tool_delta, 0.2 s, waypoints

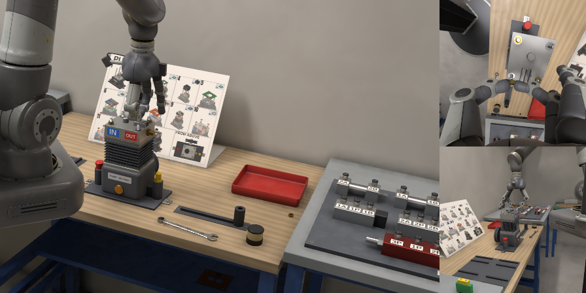R -158 571 1506, 0 100 0, 23 0 97, 5, tips 0 -17 158, 30 96 176, 0 12 160, -30 95 176. Base. Camera 1596, 4 39 92, 100 -9 0

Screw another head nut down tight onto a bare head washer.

R500500503499500499495t500505497i500500500m500493496r500500500 B500500500
